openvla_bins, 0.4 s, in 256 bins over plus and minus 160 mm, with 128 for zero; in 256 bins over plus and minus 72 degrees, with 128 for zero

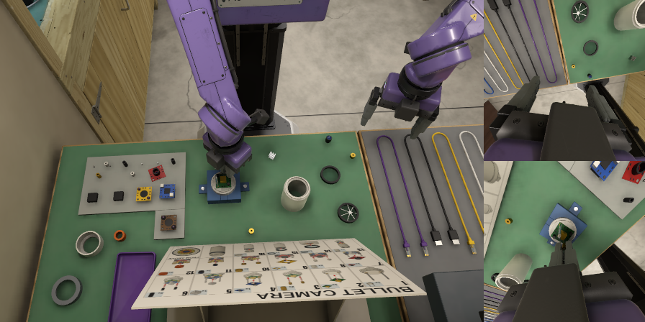R -30 18 803, 0 47 89, -75 -59 31, 8. L 314 -78 743, 0 47 88, -94 -29 16, 94. Base. Camera 796, 0 -46 -89

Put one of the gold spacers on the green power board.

128 131 135 128 128 128 18 128 128 128 128 128 128 255 128 128 128
